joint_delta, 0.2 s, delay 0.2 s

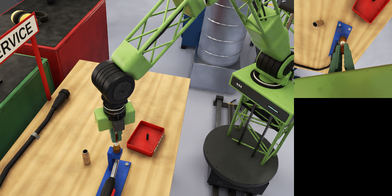R joints -2 41 86 0 53 -76, 943 31 170, 0 0 -100, -98 20 0, 8. Torso joints 631. Camera 1187 523 841, -44 -61 -66, -83 56 4

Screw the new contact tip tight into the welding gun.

R501500500501502876493
